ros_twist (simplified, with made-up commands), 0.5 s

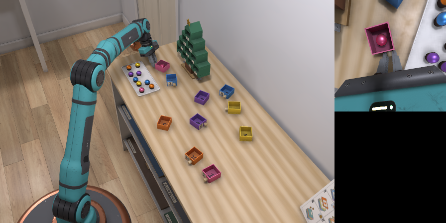R 848 333 24, 6 -35 -93, -98 -18 0, 12. Base. Camera -168 -968 1322, 45 54 -71, 75 -67 -3

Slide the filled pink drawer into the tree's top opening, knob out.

twist: {linear: {x: -0.005, y: -0.119, z: 0.150}, angular: {x: -0.07, y: 0.14, z: 0.43}}
gripper: {position: 0.000}
cmd_vel: {linear: {x: 0.000, y: 0.000}, angular: {z: 0.000}}
